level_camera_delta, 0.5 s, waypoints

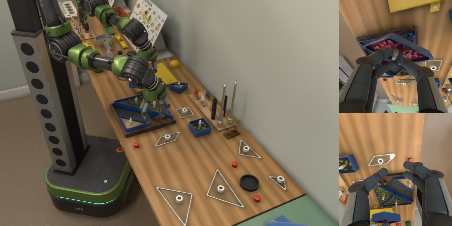R -55 802 988, -3 100 -2, -92 -3 -40, 32, tips 0 -25 146, 12 24 147, -12 24 146. L -111 828 1312, -11 98 -13, 98 13 14, 0, tips 0 9 145, 12 -12 147, -12 -1 143. Base. Camera 1774, 0 62 78, 100 0 0

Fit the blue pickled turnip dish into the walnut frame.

R500500500500500500499t500500500i500500500m500500501 L428501417501579501500t500491496i500515493m500502499 B500500500
